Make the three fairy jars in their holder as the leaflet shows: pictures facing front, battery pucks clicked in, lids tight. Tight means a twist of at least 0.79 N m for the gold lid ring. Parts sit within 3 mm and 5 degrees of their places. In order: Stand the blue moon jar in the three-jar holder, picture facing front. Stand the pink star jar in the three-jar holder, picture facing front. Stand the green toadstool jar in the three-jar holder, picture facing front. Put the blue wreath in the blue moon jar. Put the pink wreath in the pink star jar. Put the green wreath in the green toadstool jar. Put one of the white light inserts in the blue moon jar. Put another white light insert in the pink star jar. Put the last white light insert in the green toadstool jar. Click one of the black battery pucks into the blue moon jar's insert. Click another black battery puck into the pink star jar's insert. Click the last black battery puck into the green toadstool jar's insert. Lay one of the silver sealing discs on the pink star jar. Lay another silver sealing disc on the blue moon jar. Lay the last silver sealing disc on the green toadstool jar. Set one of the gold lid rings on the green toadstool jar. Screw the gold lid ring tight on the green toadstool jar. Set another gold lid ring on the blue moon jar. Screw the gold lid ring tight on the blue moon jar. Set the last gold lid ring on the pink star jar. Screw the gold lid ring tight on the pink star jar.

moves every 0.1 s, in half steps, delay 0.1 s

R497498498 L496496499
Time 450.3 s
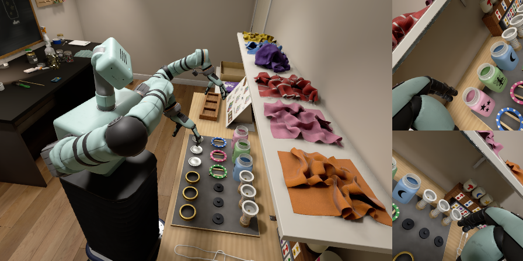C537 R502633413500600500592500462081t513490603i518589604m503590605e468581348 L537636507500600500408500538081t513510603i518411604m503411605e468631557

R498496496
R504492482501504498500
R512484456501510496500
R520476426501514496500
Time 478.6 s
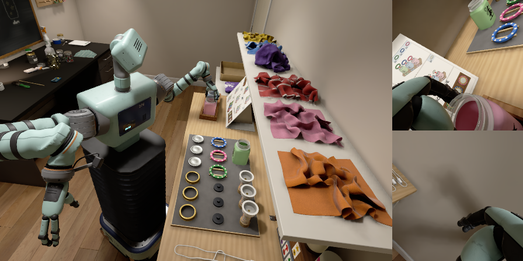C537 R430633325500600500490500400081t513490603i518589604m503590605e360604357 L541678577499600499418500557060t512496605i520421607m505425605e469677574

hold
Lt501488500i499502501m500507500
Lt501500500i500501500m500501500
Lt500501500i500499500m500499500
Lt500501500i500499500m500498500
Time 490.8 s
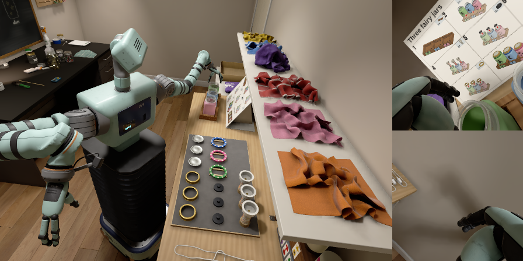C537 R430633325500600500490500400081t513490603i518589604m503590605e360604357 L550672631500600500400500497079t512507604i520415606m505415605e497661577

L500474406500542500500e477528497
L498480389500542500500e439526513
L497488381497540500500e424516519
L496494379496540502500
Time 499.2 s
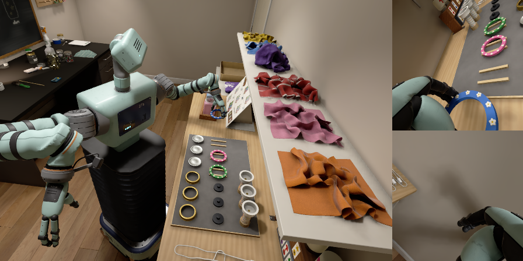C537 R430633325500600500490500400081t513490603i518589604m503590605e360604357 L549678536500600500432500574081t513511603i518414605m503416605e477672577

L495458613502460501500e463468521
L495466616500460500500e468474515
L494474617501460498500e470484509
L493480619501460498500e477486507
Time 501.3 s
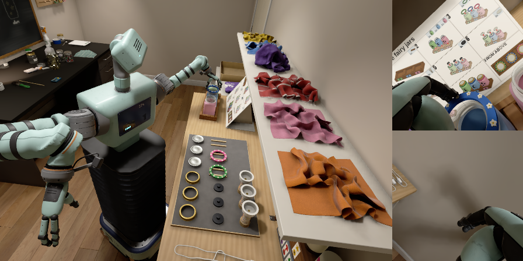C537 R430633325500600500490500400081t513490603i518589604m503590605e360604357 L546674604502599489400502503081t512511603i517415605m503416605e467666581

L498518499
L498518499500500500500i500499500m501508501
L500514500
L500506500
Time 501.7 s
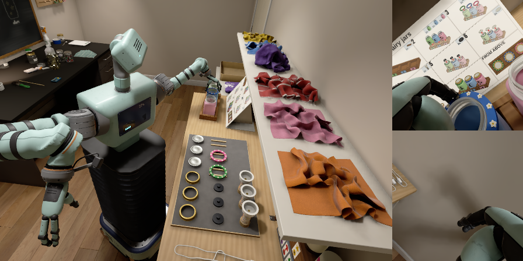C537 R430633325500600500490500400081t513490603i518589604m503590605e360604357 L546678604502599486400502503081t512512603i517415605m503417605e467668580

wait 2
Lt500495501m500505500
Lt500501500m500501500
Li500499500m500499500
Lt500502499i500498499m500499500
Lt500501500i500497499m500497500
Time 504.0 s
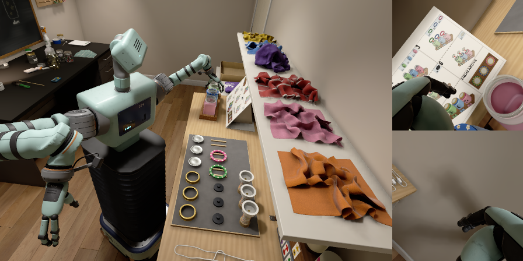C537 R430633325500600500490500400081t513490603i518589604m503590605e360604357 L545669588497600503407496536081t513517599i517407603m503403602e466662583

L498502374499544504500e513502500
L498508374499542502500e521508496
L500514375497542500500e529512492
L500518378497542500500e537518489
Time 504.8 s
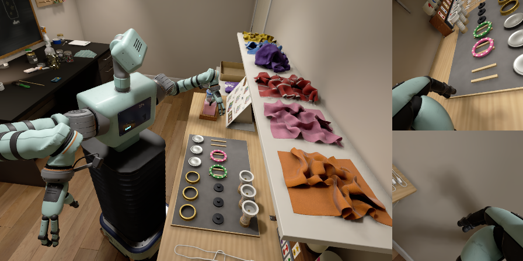C537 R430633325500600500490500400081t513490603i518589604m503590605e360604357 L545677534498600505446494584081t513517599i517407603m503403602e478667580

L503532380493540499500e567532461
L503534380493540499500e568534452
L502536382494542498500e569536445
L502536382494540498500e568536437
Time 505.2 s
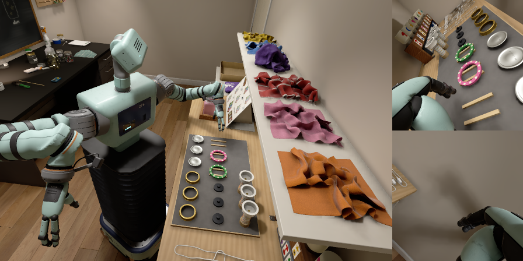C537 R430633325500600500490500400081t513490603i518589604m503590605e360604357 L546685507499600503474497597081t513517599i517407602m503403602e492673572

L502536382493540499500e567536425
L502534384493538499500e560536418
L500534390494536501500e553534414
L499528408496530499500e540528424
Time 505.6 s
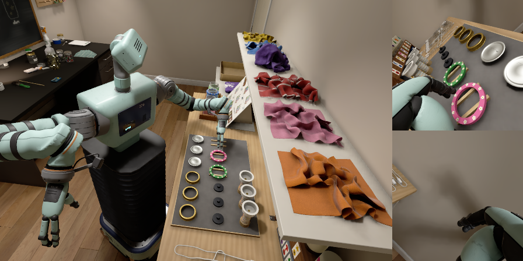C537 R431633325500600500490500400081t513490603i518589604m503590605e360604357 L547694482499600500504500600081t513517599i517407602m503403602e507680557

L500518436496522499500e525520443
L499508463496512499500
L498502486
hold
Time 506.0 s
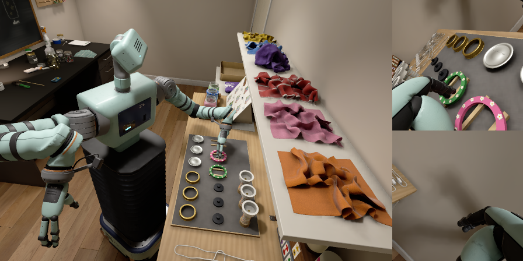C537 R430633325500600500490500400081t513490603i518589604m503590605e359604357 L547698469499600498518502598081t513517599i517406602m503403602e513684544

L499496502500500500500
hold
L500498500
L500508500i500498498
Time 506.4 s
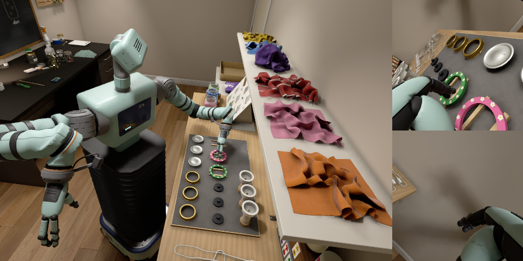C537 R430633325500600500490500400081t513490603i518589604m503590605e359604357 L547698469499600498518502598081t513517599i517406602m503403602e514684544

L499526502
L498536503
L499534504
L499524502
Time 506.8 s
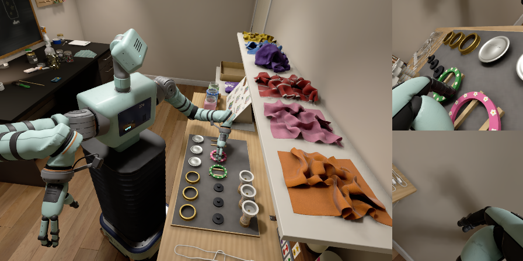C537 R430633325500600500490500400081t513490603i518589604m503590605e359604357 L547704469499600498518502598081t513517599i517407603m503403602e511687543

hold
L499500502
hold
hold
Lt500495503i501509503m500506503
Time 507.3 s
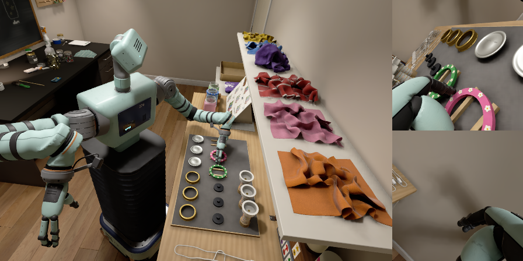C537 R430633325500600500490500400081t513490603i518589604m503590605e359604357 L547706469499600498518502598081t513517599i517407603m503403602e509689543

Lt500490505i501514503m500512504
Lt500489505i500513502m500513503
Lt500498500i500503500m500511501
Lt500501499i500496499m500511500
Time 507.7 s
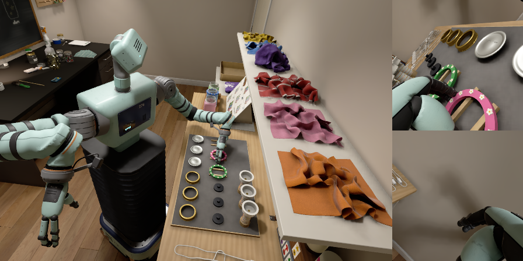C537 R430633325500600500490500400081t513490603i518589604m503590605e359604357 L547706469499600498518502598081t512514602i518417605m503415605e509689543

Lt500494502i500503501m500499500
Lt500487504i500506501m500499500
Lt500482506i500510502m500500501
L499488502m500504500
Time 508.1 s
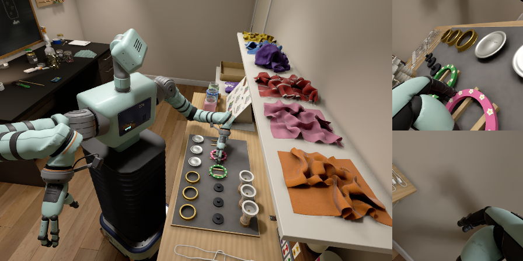C537 R430633325500600500490500400081t513490603i518589604m503590605e359604357 L547706469500600498518502598081t512513601i518417605m503415605e509689543

L499472502500496500500e509492502
L499460514500488500500i499510501m500505500e506488515
L499454537500478500500t500493501i499506499m500504500e494482536
L500454564500470500500i500504499e480478558
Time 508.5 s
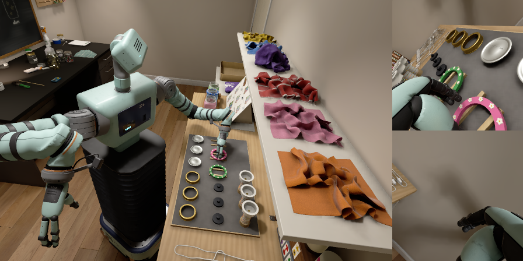C537 R430633325500600500490500400081t513490603i518589604m503590605e359604357 L548700472500600498511502599064t513499606i518426607m503419605e510687544

L501460570500472500500t500504498i500496499m500504500e474478556
L499480540t500500498i500500499m500509500e485488529
Lt500497498i500503499m500511500
Lt500493499i500504500m500505500
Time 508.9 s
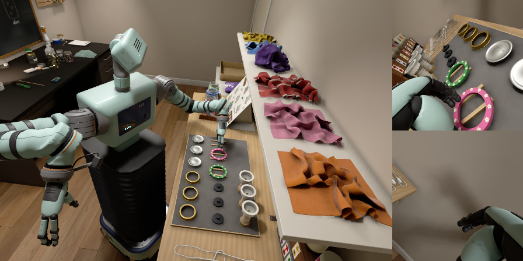C537 R430633326500600500490500400081t513490603i518589604m503590605e359604357 L547694482500600498496502600059t513498605i517427605m503426605e506683554

Lt500491499i500506500m500505500
Lt500498500i500504500m500502500
Li500501500m500501500
L498498499500502500500t500504500i500495500m500495500
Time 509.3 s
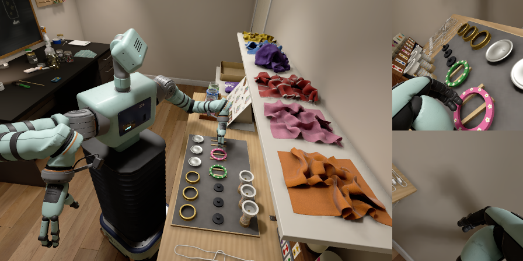C537 R430633325500600500490500400081t513490603i518589604m503590605e359604357 L548694482500600498496502600045t513491604i517433605m503432605e506683554

L499502489500508500500t500509500i500489500m500489500
L499506479500514500500t500514500i500484500m500484500
L502510468498522499500t500517499i500485500m500482500
L500510464498526499500t500518495i500483495m500482496
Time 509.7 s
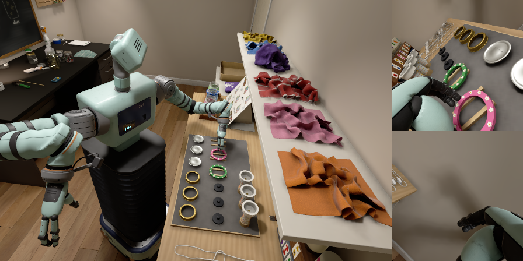C537 R430633325500600500490500400081t513490603i518589604m503590605e359604357 L548696478500600499504501600070t513502605i517419606m503420606e508683552

L500508472499520502500t500513495i500488495m500487496
L499504482499512502500t500508496
L498500493498506499500
hold
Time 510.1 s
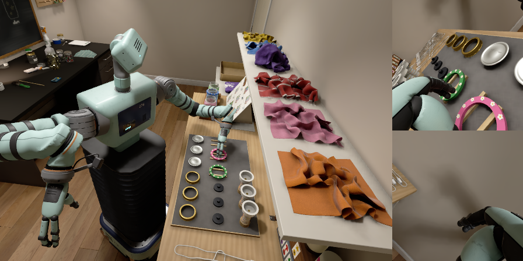C537 R430633325500600500490500400081t513490603i518589604m503590605e359604357 L548698473499600498518502598081t513517600i518405601m503404602e513683547

hold
Lt500500499
L500504500
L499520502e487516490
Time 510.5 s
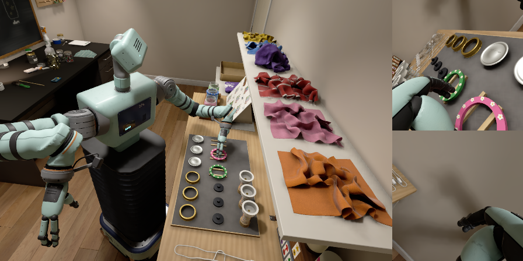C537 R430633325500600500490500400081t513490603i518589604m503590605e359604357 L548698473500600498518502598081t513517600i518404600m503404602e512683547

L499534502e480524487
L499536502e479522488
L498528503e483516492
L499514502
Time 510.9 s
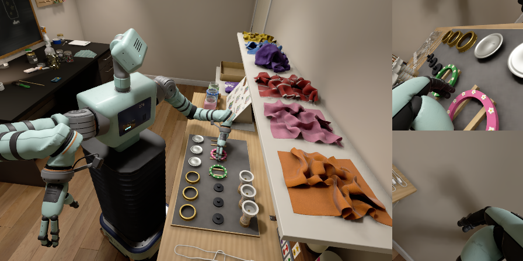C537 R430633325500600500490500400081t513490603i518589604m503590605e359604357 L548705473500600498518503598081t513517599i518404600m503404602e509688545

hold
hold
Li500501501m500501501
Lt500494504i500507504m500507504
Lt500489505i500512505m500512503
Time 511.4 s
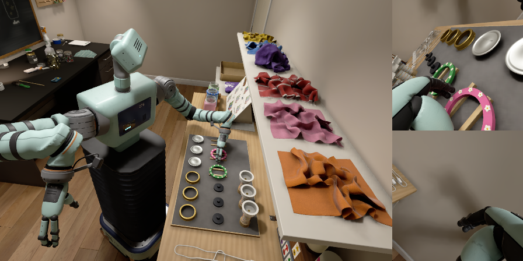C537 R430633325500600500490500400081t513490603i518589604m503590605e359604357 L548706473500600498518502598081t513517599i518405601m503404602e508689544

Li500514504m500513503
Lt500488503i500512502m500511501
Lt500498500i500497499m500500501
Lt500493502i500498500m501500500
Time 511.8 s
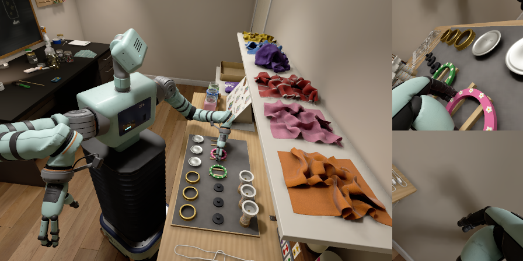C537 R430633325500600500490500400081t513490603i518589604m503590605e359604357 L548706473500600498518502598081t513512603i518415605m503415605e508689544

Lt500489503i500501501m500501500
Li500506502m500504500
L498484503500498500500
L498466503500496500500t500488503i499509502m500509500
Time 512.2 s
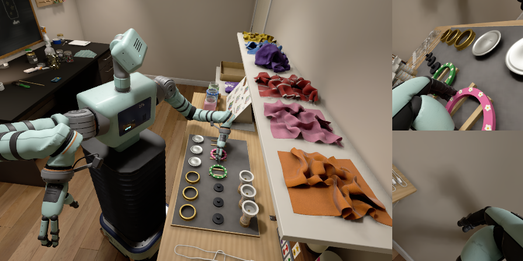C537 R430633325500600500490500400081t513490603i518589604m503590605e359604357 L548706473500600498518502598081t513509603i518412605m503412605e508689544

L499458517500486500500t500486503i499510502m501510500
L500456538500474500500
L499454566502468501500i500508502m501508500e476480553
L498452590502466501500e462474564
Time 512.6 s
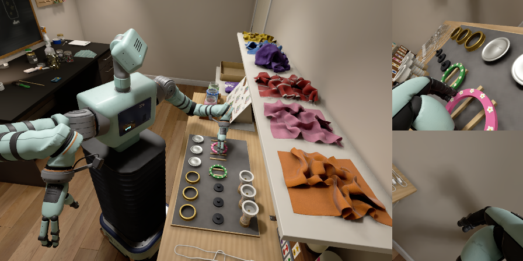C537 R430633325500600500490500400081t513490603i518589604m503590605e359604357 L548697479500600498504502600081t513510603i518414605m503414605e508685550

L498452603500466500500e453468572
L498454608500466500500e447466570
L497456607502464501500e443466562
L497456607502464501500e441466555
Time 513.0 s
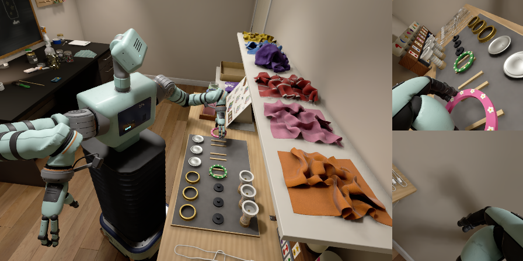C537 R430633325500600500490500400081t513490603i518589604m503590605e359604357 L548687501501600498477502597081t513510603i518414605m503414605e498678565

L496456609502464501500e439470548
L492458611502462501500e438470540
L490458612503460500500e436472536
L489460611503458500500e438472530
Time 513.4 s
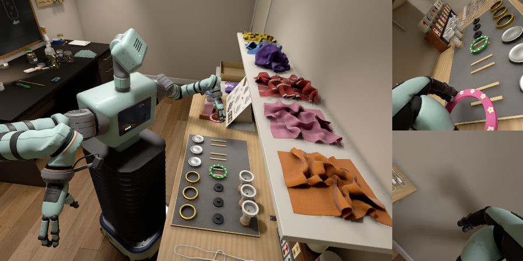C537 R430633325500600500490500400081t513490603i518589604m503590605e360604357 L547678525501600498450502587081t513510603i518414605m503414605e484672576

L487464610502456501500e437474524
L486466611502454501500t501485504i498507502m500507501e440476518
L483474614502452501500e442484513
L485482616500450500500e444490507
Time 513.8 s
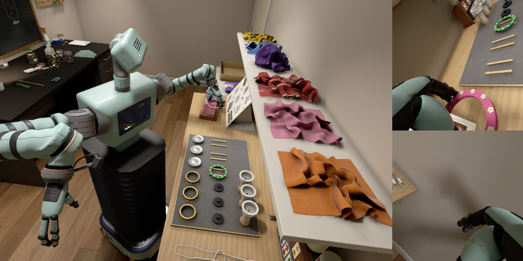C537 R430633325500600500490500400081t513490603i518589604m503590605e359604357 L544670549501600499424501565081t513510603i518414605m503414605e470666581

L486494608500452500500e453502498
L486508598501456498500
L490516577501466498500
L494516549501476498500
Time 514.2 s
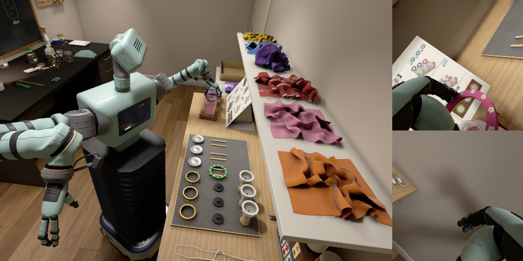C537 R430633325500600500490500400081t513490603i518589604m503590605e360604357 L541670571502600499407502536081t513510603i517414605m503414605e460666581

L497512526501486498500t499486503m502508500
hold
L499498502502500501500
hold
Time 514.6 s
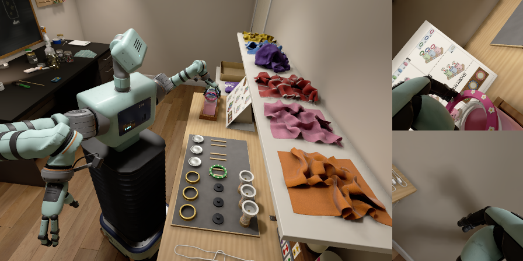C537 R430633325500600500490500400081t513490603i518589604m503590605e360604357 L541672576503600499404503528081t513511603i517414605m503415605e458669579

hold
L500502503490500503500
L501506506478500508500
L499512504481500508500
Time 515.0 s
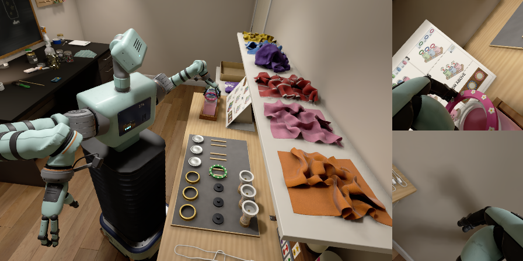C537 R430633325500600500490500400081t513490603i518589604m503590605e360604357 L541673576501600494404502528081t513511603i517414605m503415605e458668579

L500520503490500503500e505516491
L500522500e504524485
L498522499t499485503i500506501e500520487
L498514499
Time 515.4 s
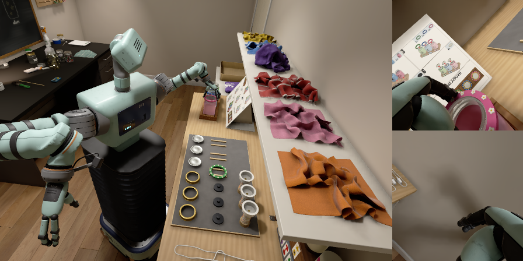C537 R430633325500600500490500400081t513490603i518589604m503590605e360604357 L541678576498599487404502528081t513511603i517414605m503415605e458670578

L500504500
L500498500
hold
L500498500499500502500t499487503i499506502m500507501
Lt500494502i500503501m500503501
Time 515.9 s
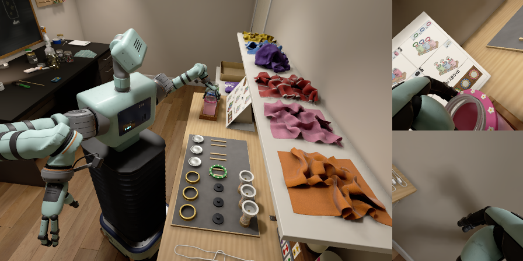C537 R430633325500600500490500400081t513490603i518589604m503590605e360604357 L541679576498599487404502528081t512510603i518414605m504414605e458672577

L500498500500500500500t500501500i500501500m500499500
Li500499500
Lt500501500i500498499m500498500
Lt500501500i500496499m500497500
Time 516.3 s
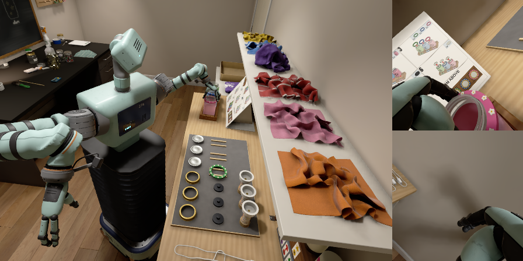C537 R430633325500600500490500400081t513490603i518589604m503590605e360604357 L541679576498599487404502528081t512513602i518414605m503413605e458672577

Lt501502499i500495498m500496499
Lt501506496i500489494m500491496
Lt501505497i500490495
Lt500503498i500493496
L497496500
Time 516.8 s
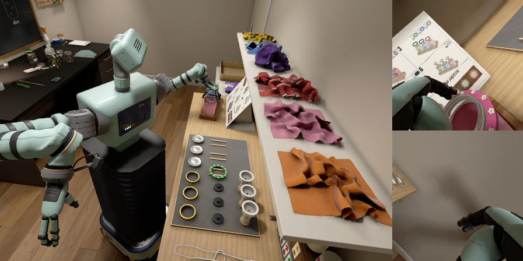C537 R430633325500600500490500400081t513490603i518589604m503590605e360604357 L541680576498599487404501528081t513518600i518408603m503405602e458672577

L497484500507500498500t500499500
L497468500515500497500i500497498
L498460493518508499500i500497498
L499462482516520502500i500497498
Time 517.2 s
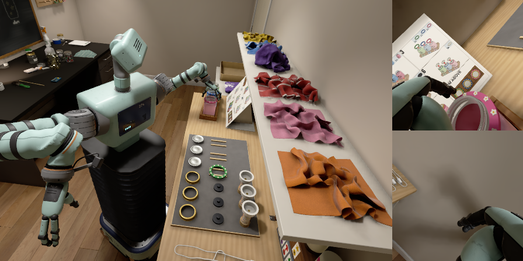C537 R430633325500600500490500400081t513490603i518589604m503590605e360604357 L540676577499600493404501528081t513517600i518407603m503403601e458670579

L505474455510532503500i500497498e522476515
L511488422505542504500i500497498e534488509
L515500397503546502500e542494505
L517510386502544501500e550504498
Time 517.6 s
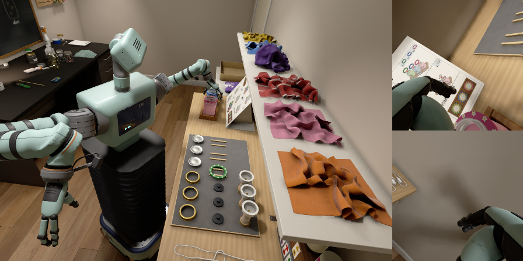C537 R430633325500600500490500400081t513490603i518589604m503590605e359604357 L541671567497600502413496549081t513517599i518407603m503403601e463664582

L517516381499542502500e557512492
L517520381497540500500e564516487
L517522381496538499500e566520481
L516524380496536499500e570522476
